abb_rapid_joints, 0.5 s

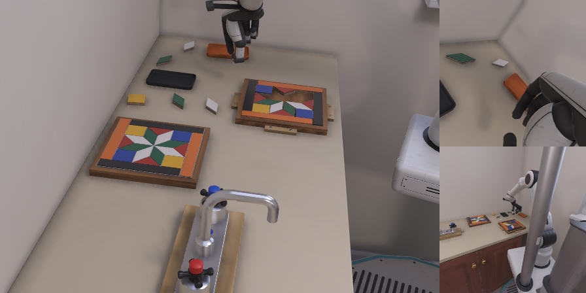R joints -6 24 95 -60 62 67, 694 -53 61, -6 -4 -100, 57 -82 -1, 16, tips 24 40 154, 24 92 156, 9 62 105, -14 57 93, -30 55 84. Torso joints 495. Base. Camera 168 1438 768, 29 -79 -54, -92 -39 7
MoveAbsJ [-5.5,24.3,95.0,-60.2,61.9,67.2], vmax, fine, tool0;
g_MoveTo 15.7;
Set_thumb [24.1,40.0,154.2];
Set_index [24.5,92.1,156.0];
Set_middle [8.7,61.9,104.7];
Set_ring [-13.8,57.1,93.3];
Set_little [-30.0,55.3,84.4];
Set_torso [494.5];
Set_base [0.0,0.0,0.0];

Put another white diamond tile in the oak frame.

MoveAbsJ [1.8,36.8,76.4,-52.3,52.5,41.5], vmax, fine, tool0;
g_MoveTo 15.6;
Set_thumb [24.2,40.8,154.3];
Set_index [24.5,93.0,156.0];
Set_middle [8.7,61.8,105.8];
Set_ring [-14.2,57.2,94.0];
Set_little [-29.8,55.4,85.0];
Set_base [-0.3,0.1,0.0];
